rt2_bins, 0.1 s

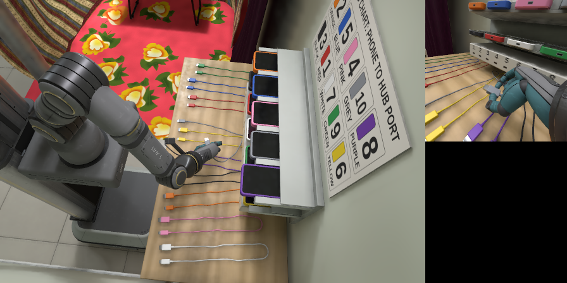R 438 61 67, -7 62 -78, 94 31 15, 6, tips 15 26 90, 15 52 91, 5 38 53. Base. Camera 459 -325 832, -1 46 -89, 99 10 4

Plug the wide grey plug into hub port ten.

0 133 119 128 129 128 107 255 129 130 127 128 127 127 128 128 128 128 128 128
